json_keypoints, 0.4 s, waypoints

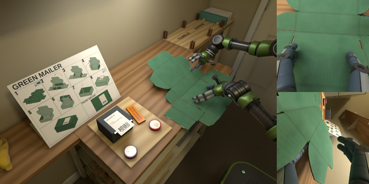R 715 -105 66, 23 96 -14, -5 16 99, 76, tips 0 -47 145, 12 46 147, -12 46 147. L 558 13 19, 72 4 -69, 1 -100 -5, 126, tips 0 76 145, 12 -74 147, -12 -75 146. Base. Camera 317 808 720, 49 -54 -68, -74 -68 1
{"right": {"points": [687.3, -220.4, 83.2, 717.8, -112.5, 18.8, 713.1, -97.4, 113.7], "thumb": [0.0, -46.9, 145.4], "index": [11.5, 46.4, 146.9], "middle": [-11.5, 46.4, 146.9]}, "left": {"points": [471.6, 8.2, 102.4, 558.7, -59.5, 15.4, 557.3, 86.4, 23.1], "thumb": [0.0, 75.6, 145.2], "index": [11.5, -74.1, 146.5], "middle": [-11.5, -74.6, 146.1]}, "base": [0.0, 0.0, 0.000]}

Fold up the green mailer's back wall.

{"right": {"points": [682.0, -208.2, 94.7, 693.1, -93.9, 35.2, 662.1, -84.3, 126.0], "thumb": [0.0, -47.2, 145.4], "index": [11.5, 46.7, 146.9], "middle": [-11.5, 46.7, 146.9]}, "left": {"points": [472.3, 8.8, 90.6, 557.5, -58.0, 1.1, 556.0, 87.8, 10.0], "thumb": [0.0, 74.9, 145.3], "middle": [-11.5, -70.6, 148.1]}, "base": [0.0, 0.1, 0.000]}
